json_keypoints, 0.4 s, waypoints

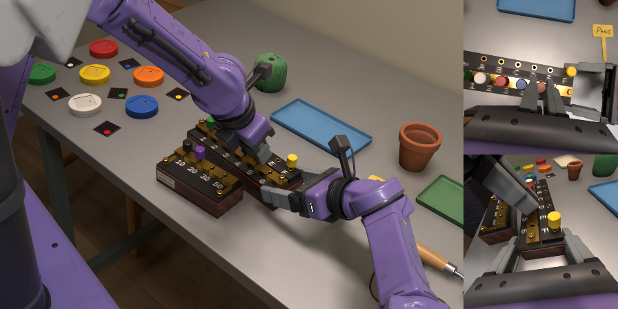R 578 200 36, -8 91 -41, 100 9 0, 75. L 562 259 77, 50 5 -87, 9 -100 0, 16. Camera -14 -359 732, 50 60 -62, 79 -61 5
{"right": {"points": [588.5, 90.9, 85.7, 531.2, 195.2, 36.0, 625.7, 204.0, 35.9]}, "left": {"points": [502.6, 253.1, 181.2, 564.0, 240.8, 77.2, 560.6, 276.6, 77.3]}}

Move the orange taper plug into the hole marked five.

{"right": {"points": [589.2, 91.8, 81.1, 536.8, 196.1, 30.4, 621.1, 203.9, 30.0]}, "left": {"points": [503.4, 254.0, 179.9, 566.1, 233.9, 76.4, 561.4, 284.7, 76.2]}}
